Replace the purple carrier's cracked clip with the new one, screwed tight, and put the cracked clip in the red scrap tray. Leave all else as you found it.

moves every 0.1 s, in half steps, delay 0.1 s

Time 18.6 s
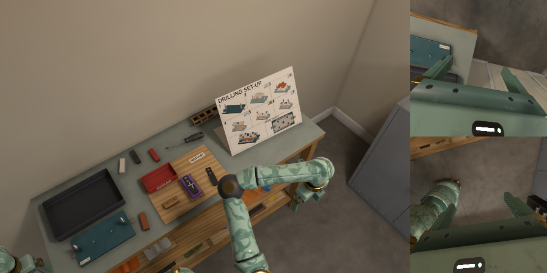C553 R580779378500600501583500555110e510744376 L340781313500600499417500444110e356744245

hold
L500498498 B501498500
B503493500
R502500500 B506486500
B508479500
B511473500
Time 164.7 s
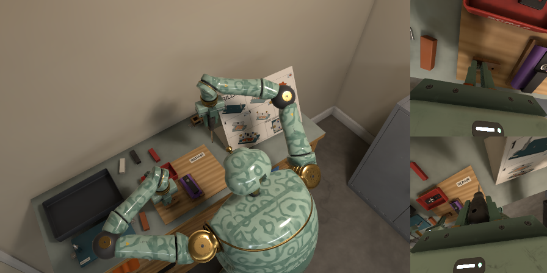C553 R494763465500600500594500534033e564725461 L443815397499600500584501554011e405761335

L503476500
L503464500
L507460507
L515462521
L528474540
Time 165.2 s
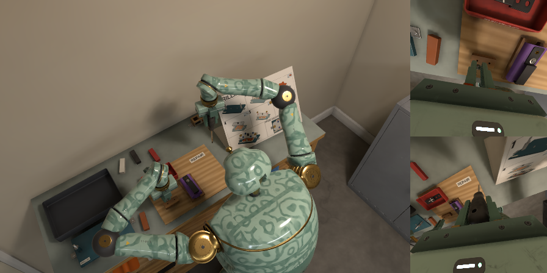C553 R494763465500600500594500534033e564725461 L444807398499600500584501554011e406758336

L542488560e512476575
L550498571e516480588
L553500574e523484592
L550500571
L543500561
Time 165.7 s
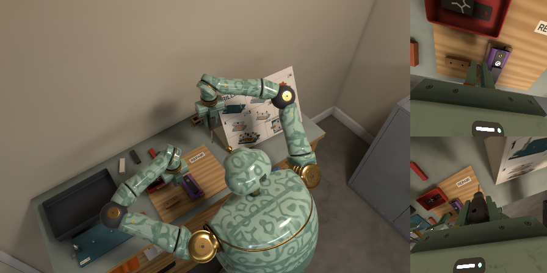C553 R494763465500600500594500534033e564725461 L456805416499600499584501553011e410752357

L532502544
L519506526
L510506513
hold
hold
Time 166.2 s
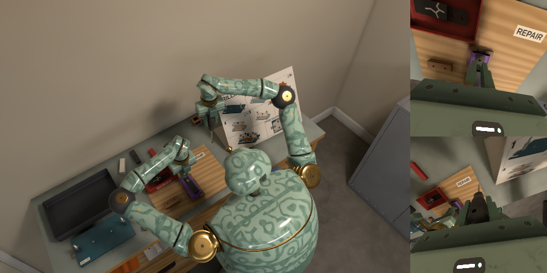C553 R494763465500600500594500534033e564725461 L462806425499600499584501554011e415752370

hold
L501500499496500510500
L501502499490498521500
L503502497485498528500
L503502497483500531500
L501500499485500528500
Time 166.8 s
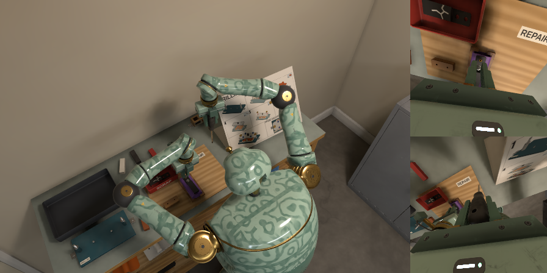C553 R494763465500600500594500534033e564725461 L462807425486599493583516554011e420747376

L501498499488500522500
hold
L501498499499500504500
L500500497
hold
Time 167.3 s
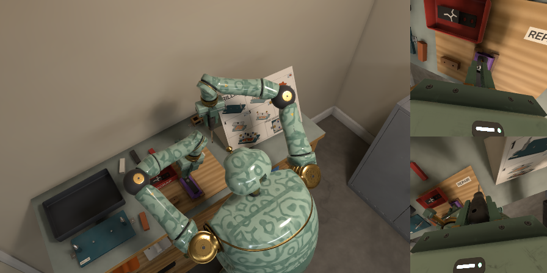C553 R494763465500600500594500534033e564725461 L462807425470594484579534551011e428742383

hold
hold
L501502501
L499506504
L497508506
L497508506
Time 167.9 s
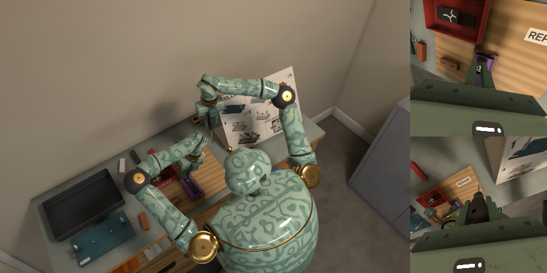C553 R494763465500600500594500534033e564725461 L462808425470594484579534551011e428742383

L499506504
L500506503
L500506503
L500506500
L501506499
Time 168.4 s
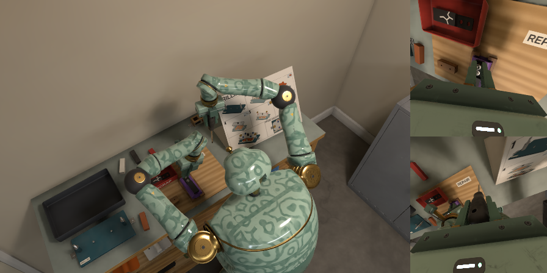C553 R494763465500600500594500534033e564725461 L461810427470594484579534551011e428744385

L501498499
hold
hold
hold
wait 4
L500496497
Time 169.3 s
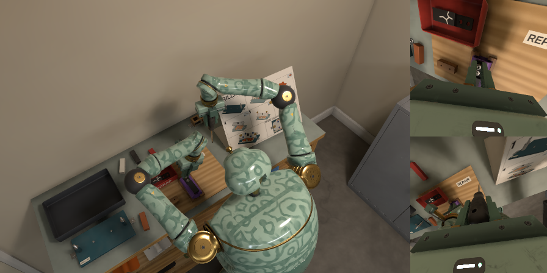C553 R494763465500600500594500534033e564725461 L461810427470594484579534551011e428744385

hold
L501502499
L501506499
L501506499
L501498499
hold
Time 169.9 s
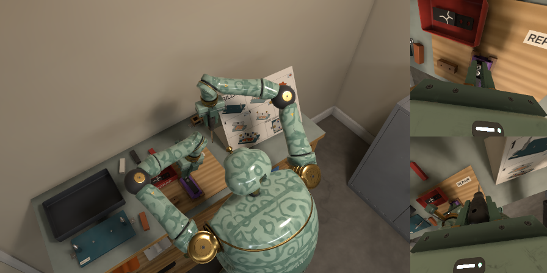C553 R494763465500600500594500534033e564725461 L461810427469594484579534551011e428744385

hold
hold
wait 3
L499496499
hold
L499500499
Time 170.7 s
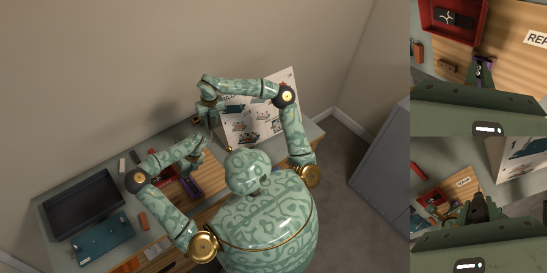C553 R494763465500600500594500534033e564725461 L461810426470594484579534551011e428744384

L500506500
L501508499
L501498499
hold
hold
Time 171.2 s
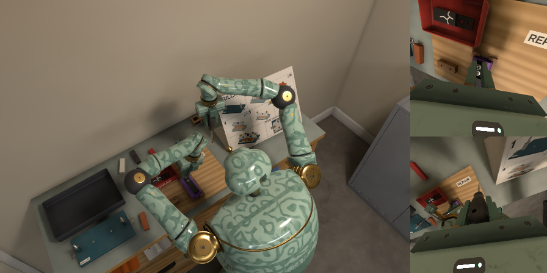C553 R494763465500600500594500534033e564725461 L461810426469594484579534551011e428744384

hold
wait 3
L500498500
L500496500
L500500500
L500504500
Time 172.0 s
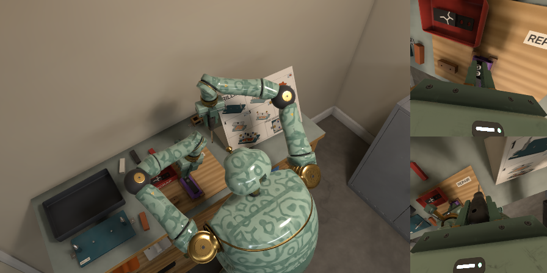C553 R494763465500600500594500534033e564725461 L461810427470594484579534551011e428744384

L500506500
L501498499
hold
hold
hold
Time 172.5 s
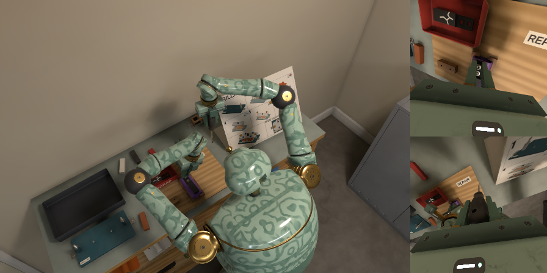C553 R494763465500600500594500534033e564725461 L461810427470594484579534551011e428744384

hold
L500500500
hold
L501496499
L503496500
L501500501
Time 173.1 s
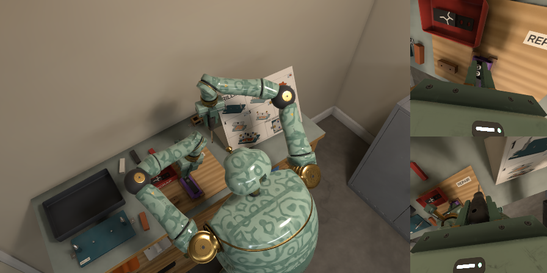C553 R494763465500600500594500534033e564725461 L461810427470594484579534551011e428744384

L500504500
L500506497
L501498499
hold
hold
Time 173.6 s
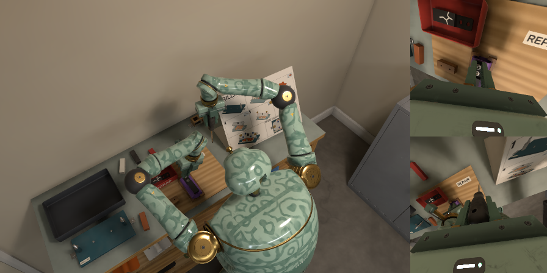C553 R494763465500600500594500534033e564725461 L461810427470594484579534551011e428744385

hold
hold
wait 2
L500496497499500496500
L500492497496500493500
L501494499493500490500
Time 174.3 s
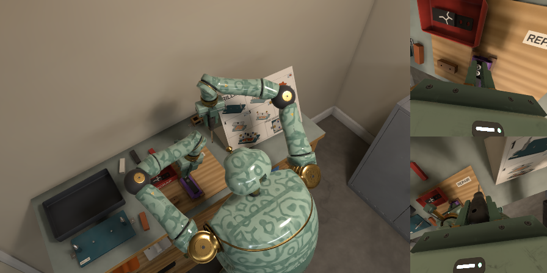C553 R494763465500600500594500534033e564725461 L461810427472594483579533551011e428744384

L503498497489500486500
L501502496487500484500
L501502496492500486500
L501504499496500493500
L501506499
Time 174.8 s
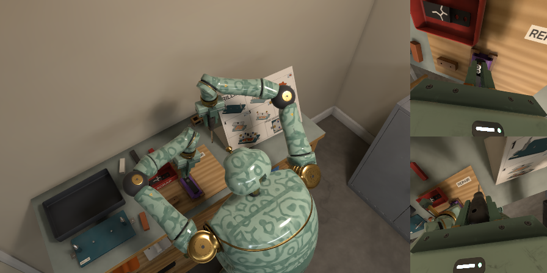C553 R494763465500600500594500534033e564725461 L462810426483595475583527549011e426746384

L501508499
L501506499
L501498499
hold
hold
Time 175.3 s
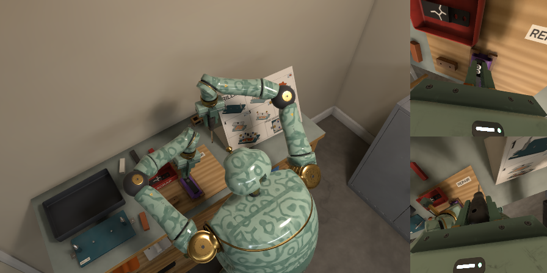C553 R494763465500600500594500534033e564725461 L462810426483595475583527548011e426747384

hold
hold
L500500500
L500498500
L499496501
hold
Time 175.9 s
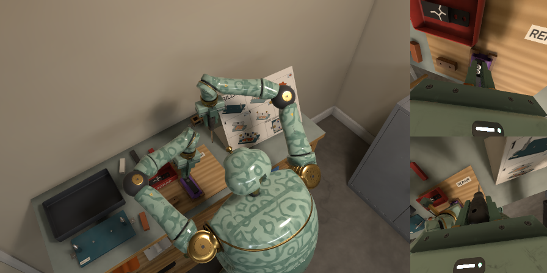C553 R494763465500600500594500534033e564725461 L462810426483595475583527548011e426747384

L501502501
L503506500
L501506499
L499504499
hold
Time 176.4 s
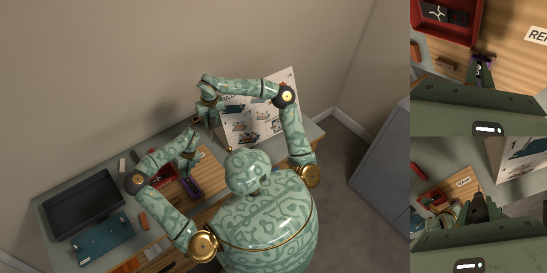C553 R494763465500600500594500534033e564725461 L462811427483595475583527548011e426747384

hold
hold
L501500499500500500507
hold
hold
